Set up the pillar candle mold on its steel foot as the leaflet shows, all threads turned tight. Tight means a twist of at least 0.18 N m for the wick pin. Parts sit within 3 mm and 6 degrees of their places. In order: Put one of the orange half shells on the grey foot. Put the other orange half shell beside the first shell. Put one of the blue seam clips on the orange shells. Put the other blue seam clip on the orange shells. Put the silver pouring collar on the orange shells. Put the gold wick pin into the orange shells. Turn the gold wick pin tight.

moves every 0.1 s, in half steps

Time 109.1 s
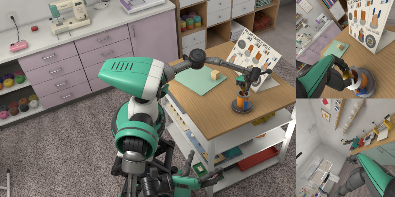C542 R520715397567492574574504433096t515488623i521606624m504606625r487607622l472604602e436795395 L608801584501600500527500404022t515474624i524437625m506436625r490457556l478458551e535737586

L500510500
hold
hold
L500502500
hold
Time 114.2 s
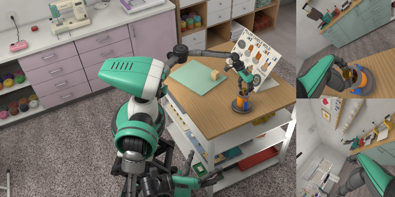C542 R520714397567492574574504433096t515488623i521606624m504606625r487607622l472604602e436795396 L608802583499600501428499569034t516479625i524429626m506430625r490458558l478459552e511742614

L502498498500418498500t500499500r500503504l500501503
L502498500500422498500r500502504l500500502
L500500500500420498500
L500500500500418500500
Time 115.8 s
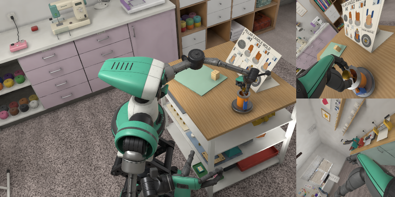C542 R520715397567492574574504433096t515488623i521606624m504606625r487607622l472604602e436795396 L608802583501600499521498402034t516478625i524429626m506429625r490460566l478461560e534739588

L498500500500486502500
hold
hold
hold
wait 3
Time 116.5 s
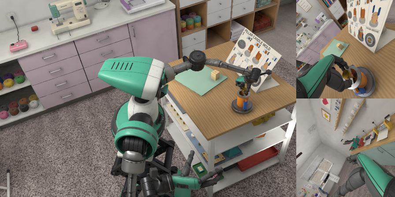C542 R520715397567492574574504433096t515488623i521606624m504606625r487607622l472604602e436795396 L608803583500600499527499404034t516478625i524429626m506429625r490460566l478461560e535740586

L498498502
hold
hold
hold
L502500500500502500500t499494500i500506500m500505500
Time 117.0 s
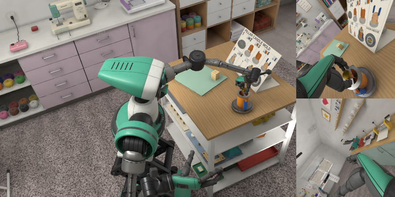C542 R520715397567492574574504433096t515488623i521606624m504606625r487607622l472604602e436795396 L607802584500600499527499404034t516478625i524429626m506429625r490460566l478461560e535740587

L502500500500506500500
L500500500500512500500t500494500i500506500m500505500
L498500500500518500500t500500499i500507500m500505500
L500500500500534500500i500506500m500501500
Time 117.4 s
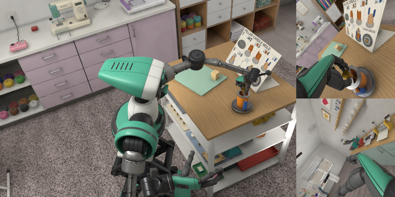C542 R520715397567492574574504433096t515488623i521606624m504606625r487607622l472604602e436795396 L608802583500600499518499402025t516475625i524435626m506434626r490460566l478461560e534739589

L500500500500550500500t499497499i499502499m500501499
L500500500500570500500t500489498i499503498m500503498r500500499l500500499e462486556
L500500500500586500500t500482496i499505497m500506497r500500497l501500497
L498500500500592500500t500479495i499508498m500508498
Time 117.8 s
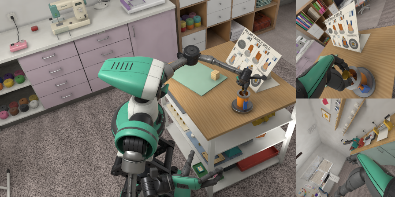C542 R520715397567492574574504433096t515488623i521606624m504606625r487607622l472604602e436795396 L608802583500600499468499405023t516474624i524437625m506435625r490460565l479461559e526737600

L498500502500594498500t500481495r500500497l501499497
L500500502498594498500i498508498m500508497r500500497l501499497e438504560
L500500502498592500500
L500500502500592500500r500500497l500500498
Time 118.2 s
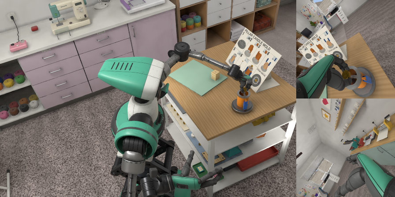C542 R519715397567492574574504433096t515488623i521606624m504606625r487607622l472604602e436795396 L608802583499600499415499448022t517473624i524437625m506435625r490460561l479460555e513738612

L498500502500592500500r500500497l500500498
L498500502498588500500
L501500504498584498500e480502513
L501500504498582498500t499482495r500499498l500499498
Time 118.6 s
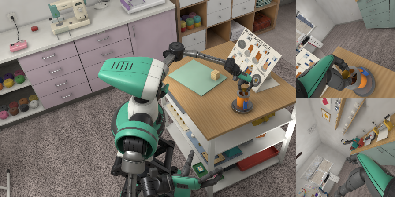C542 R520714397567492574574504433096t515488623i521606624m504606625r487607622l472604602e436795396 L607802583499600500401499512022t517473624i524437625m506435625r491460559l479460553e506740617

L501500504500578500500
L501500504500578500500
L503500504498582500500r499499499l500499499
L502500502498586500500
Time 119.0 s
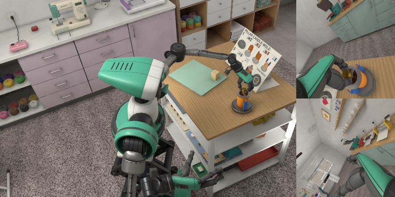C542 R519715397567492574574504433096t515488623i521606624m504606625r487607622l472604602e436795396 L607802583500600501425499566022t517473625i524437625m507435625r490459557l479459551e510742615

L502500502498588500500
L502500502498588500500t497482494r500498499e572510437
L502500502498576500500
L502500500498560500500
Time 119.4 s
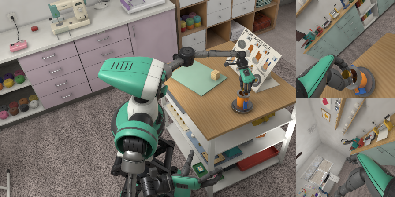C542 R519714397567492574574504433096t515488623i521606624m504606625r487607622l472604602e436795396 L607802583500600500478500597022t517472624i524437626m507434625r490457556l478458551e523744603

L502500500500540500500
L504500499500524502500
hold
L504500497500502500500t497483495i499509497
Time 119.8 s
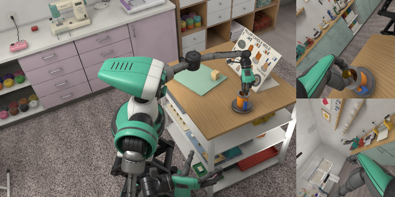C542 R519715397567492574574504433096t515488623i521606624m504606625r487607622l472604602e436795396 L607802583500600500498500600022t517472624i524436626m507434625r490457556l478458551e530746595

hold
hold
L502500500
hold
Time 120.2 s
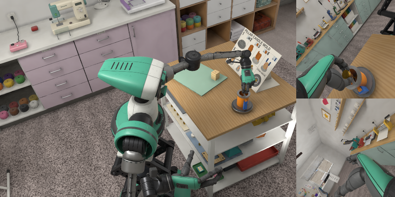C542 R519714397567492574574504433096t515488623i521606624m504606625r487607622l472604602e436795396 L607802583501600500499500600022t517472624i524437625m507434625r490457556l478458551e530745595

hold
hold
L504500497500502500500t497486496i499506498m499507498
Lt499495499i500502499m500503499
L504500497500486500500t500501500i500499500m500499500
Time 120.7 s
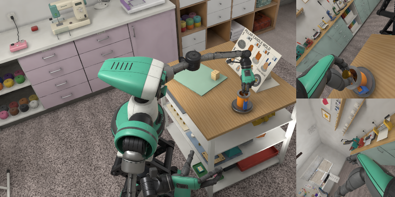C542 R519714397567492574574504433096t515488623i521606624m504606625r487607622l472604602e436795396 L607802583501600500500500600022t517473624i525437625m506434625r490457556l478458551e530746595

L504500497500464500500t500501500i500499500
L504500499500434500500t500501500i500498500m500498500
L502498500498414500500t500501500i500498500m500497500
L498498500498406500500t500503500i499495500m500495500r500501501l500500501e425480568
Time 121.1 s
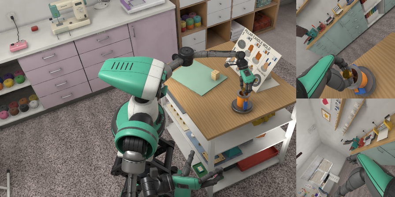C542 R520715397567492574574504433096t515488623i521606624m504606625r487607622l472604602e436795396 L608803583500600501457499590028t517476625i525434625m507432625r490457556l478458551e518744608

L498496500498406498500t499503500i499494500m500497500r500502504l500501503
L500498498500412498500t499502500m500498500l501503504
L500500498500418498500i500498500r500501507l501502505
L502498500500422498500r500501505l500501503
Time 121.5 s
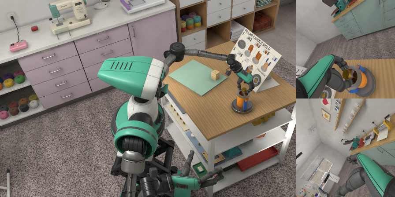C542 R519715397567492574574504433096t515488623i521606624m504606625r487607622l472604602e436795396 L607802583500600500411500545035t516478625i524428625m507429625r490459560l479461555e507741617

L502498500500422500500r500501504l500500502
L502500500500420500500r500500502l500500502
L502500500500414500500t499499500r500500502
L502500502500408500500r500500502
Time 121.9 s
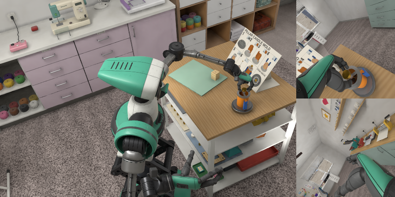C542 R520715397567492574574504433096t515488623i521606624m504606625r487607622l472604602e436795396 L608802583500600499401499486035t516478625i524429625m507429625r490460565l478461557e507740616

L502500502502402500500l501500502e548486467
L502500502502402502500
L503498504502402502500
L500500502502402502500e564492438
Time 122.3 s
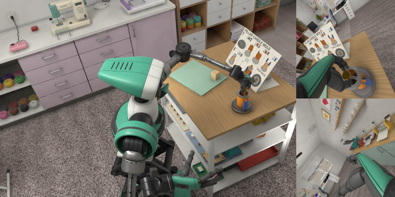C542 R520715397567492574574504433096t515488623i521606624m504606625r487607622l472604602e436795396 L608802583501600498435499424034t515477625i524429625m507429625r490460566l479461559e518738608

L498500500502400502500
L498500500500402502500
L498500500500414502500
L498500498501428504500e539506436
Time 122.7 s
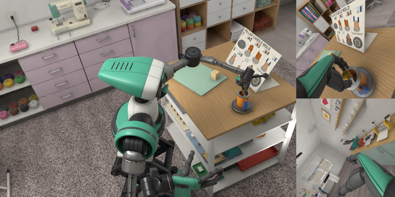C542 R520715397567492574574504433096t515488623i521606624m504606625r487607622l472604602e436795396 L608802584502600498499499400034t515477625i524429625m507429625r490460566l479461559e530739594

L498500498500450502500
L498500498500468502500
L498500500500484502500
hold
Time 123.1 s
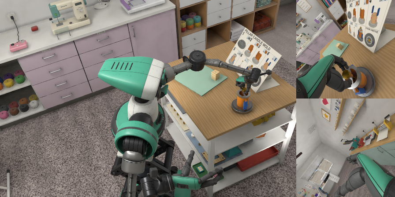C542 R520715397567492574574504433096t515488623i521606624m504606625r487607622l472604602e436795396 L608803583501600499527499404034t515477625i524429625m507429625r490460566l479461559e535740586

hold
L498498502500504500500t500497500i500502500m500502500
L498498502500506500500t500495500i500505500m500504500
L498500502500512500500t500495500m500504500
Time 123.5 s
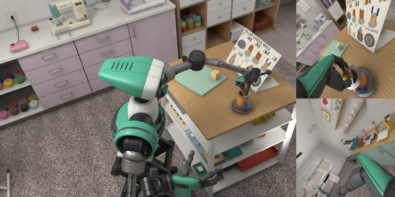C542 R520715397567492574574504433096t515488623i521606624m504606625r487607622l472604602e436795396 L608802584500600499524499403030t515476625i524431625m507430625r490460566l479461559e534740587

L498500502500520500500t500499500i500505500m500505500
L500500502500534500500i500505500m500505500
L500500502500550500500t500500499i500505500
L500500500500570500500i500505500m500499500
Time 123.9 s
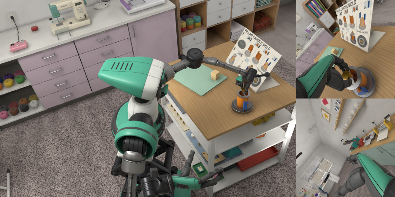C542 R520715397567492574574504433096t515488623i521606624m504606625r487607622l472604602e436795396 L608802584500600499499499400025t516476625i524437625m507435625r490460566l479461559e531739593

L500500500500584500500i499505500e449488566
L498498500500592500500t499494499i499502499m500502499
L498498498500594500500t500487497i499504498m500506498r500500498l500500498
L498500498500592500500t500480495i499507497m499509497r500500497
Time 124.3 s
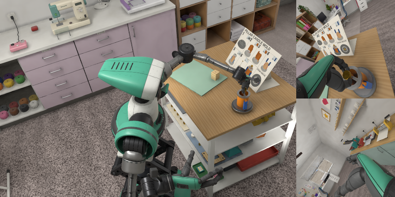C542 R520715397567492574574504433096t515488623i521606624m504606625r487607622l472604602e436795396 L608802584500600500437499422024t516475624i524437626m507436625r490460566l479461559e519738607

L498500500498592500500i498509497l501500497e443506549
L498500500498594500500m499508497r500500497
L498500500498594498500t499484496i498510497r500500497l501499497
L498500500498588498500r500500497
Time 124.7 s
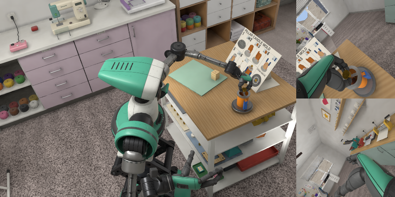C542 R520715397567492574574504433096t515488623i521606624m504606625r487607622l472604602e436795396 L608802583500600500402500481022t517473624i523437625m506436625r490460562l480461556e508740616

L498500502498582500500r500500497l500500498
L498500502498580500500r500500497l500500498
L498500502498578500500
L498500502498578500500e522498487
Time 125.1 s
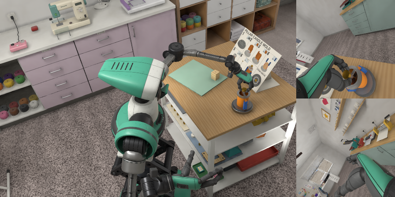C542 R520715397567492574574504433096t515488623i521606624m504606625r487607622l472604602e436795396 L608802583500600500409500541022t516473624i524437626m506436625r491460559l479460553e506741617

L498500502498582500500r499499498l500499499
L498500502500586500500
L498500502498588500500
L498500502498588502500t498485496r500499499l500499499
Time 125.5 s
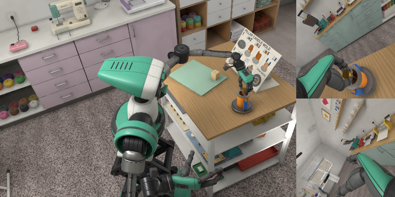C542 R520715397567492574574504433096t515488623i521606624m504606625r487607622l472604602e436795396 L607802583501600501451500587022t516473624i524436626m506436625r490459557l479459552e516743610

L498500502498576502500
L498500502500560502500
L498500502500540500500r500498499
L498500500500524502500
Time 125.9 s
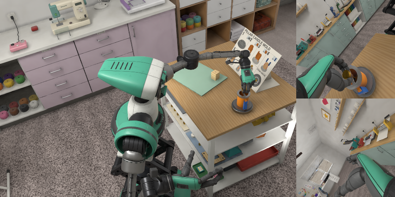C542 R520715397567492574574504433096t515488623i521606624m504606625r487607622l472604602e436795396 L607802583501600500494500600022t516473624i524437626m506436625r490458556l478458551e528745598

L500500500500510502500
hold
hold
L500500502500502500500t500489498i499507498m500506498
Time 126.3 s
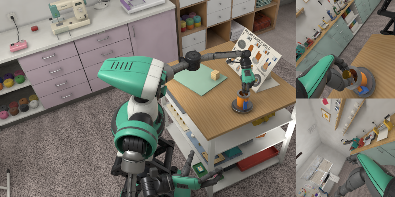C542 R520715397567492574574504433096t515488623i521606624m504606625r487607622l472604602e436795396 L607802583501600500499500600022t515473624i524437626m506436625r490457556l478458551e529746595

Lt500497499i500502499m500502499
L500500500500486500500t500501500i500499500m500499500
L500500500500464500500t500501500i500499500m500498500e461488554
L500500502500436500500t500501500i500498500m500498500
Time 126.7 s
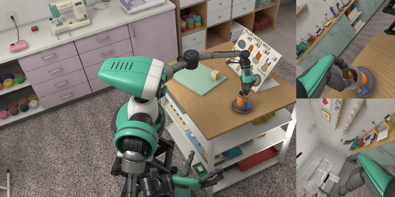C542 R520715397567492574574504433096t515488623i521606624m504606625r487607622l472604602e436795396 L607802583501600501487500599026t515475624i524435626m506434625r490457556l478458551e526745600

L500500502500414500500t500502500i500498500m500498500
L500496500498406500500t500504500i499496500m500496500
L500496500498406498500t500502500i499496500e431484553
L500498498500412498500
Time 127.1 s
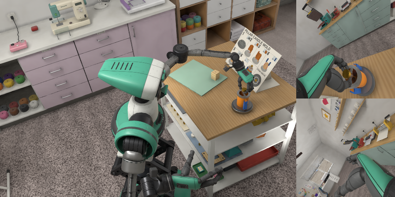C542 R520714397567492574574504433096t515488623i521606624m504606625r487607622l472604602e436795396 L607802584499600501429499570033t515478624i523431626m506430625r490457556l478458551e511742614

L500498498500418498500i500499500
L502498498500422498500i500498500r500501502l501502503
L502498500500422498500i500499500r500502506l501502505
L502498500500420498500r500501504l500501504
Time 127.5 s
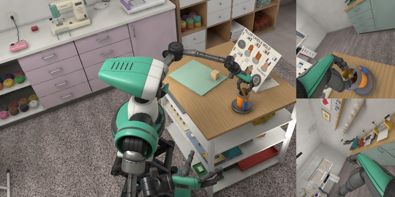C542 R520715397567492574574504433096t515488623i521606624m504606625r487607622l472604602e436795396 L607802583500600500402500518034t515478624i523429626m506429625r490458558l479460553e505740617

L502500500500414500500m501499500r500503504l500501502e517488489
L502500500500408500500r500502503l500500502
L502498502502404500500r500502503
L502500502502402502500r500500502l500500502e558484455
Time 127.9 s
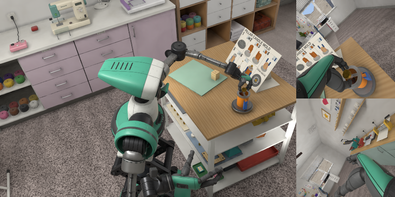C542 R520715397567492574574504433096t515488623i521606624m504606625r487607622l472604602e436795396 L607802584500600499412500453034t515478624i523429626m507428625r490461563l479461557e511738614

L502500500502402502500r500500502l500500502
L502498500502402502500
L498500500500400502500r500499501l500500502
L498500500500402502500r500499501e562500424
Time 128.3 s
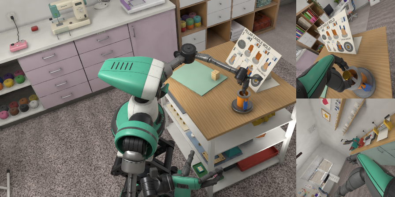C542 R520715397567492574574504433096t515488623i521606624m504606625r487607622l472604602e436795396 L608802584501600498467499406035t515478624i523429626m507428625r490461565l478461559e525737601

L498500498500414502500
L500498498502430502500l501500500
L498500498501450504500
L498500498500468502500
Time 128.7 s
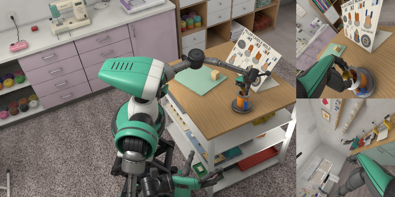C542 R520715397567492574574504433096t515488623i521606624m504606625r487607622l472604602e436795396 L608803584501600499519499402035t515478624i523429626m507428625r490460566l479461559e534739588

L498500500500484500500
hold
hold
hold
L500498500500502502500t500495500i500506500m500505500
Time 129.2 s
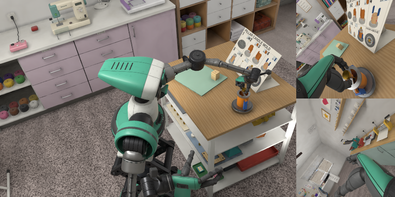C542 R520715397567492574574504433096t515488623i521606624m504606625r487607622l472604602e436795396 L608803584501600499526499403035t515478624i523429626m507428625r490460566l479461559e535739587

L500498500500506502500
L498500500500512500500i500507499m500505500
L498500500500520500500t500501500i500507499m500505500
L500500502500534500500m500505500
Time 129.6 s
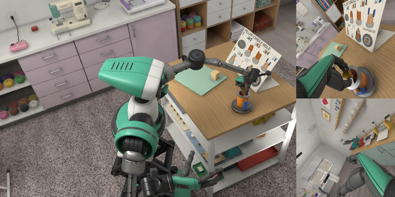C542 R520715397567492574574504433096t515488623i521606624m504606625r487607622l472604602e436795396 L607803584500600499517499401026t516476625i523435625m507434625r490460566l479461559e534739589

L500498502500550500500t499499500i501500500m499500500
L500498498500570500500t500490498i500501499m500501499e465486554
L500500498500584500500t501483496i499503498m500503498r500500497l500500497
L498500500500592500500t501481495i498508498m500507497
